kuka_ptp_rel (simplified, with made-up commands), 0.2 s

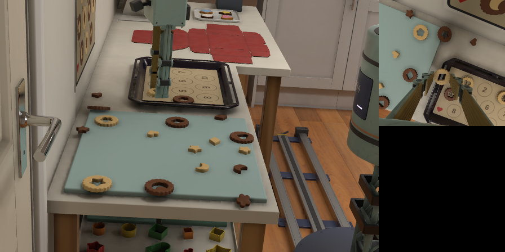R joints -10 43 118 2 19 -6, 695 119 870, 1 1 -100, 24 -97 -1, 55. Torso joints 160. Camera 685 1638 1399, -4 -92 -39, -100 2 7

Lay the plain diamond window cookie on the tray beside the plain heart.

PTP_REL {A1 3.31, A2 -0.92, A3 3.08, A4 -0.29, A5 -2.18, A6 -11.33}
GRIP(52.9)
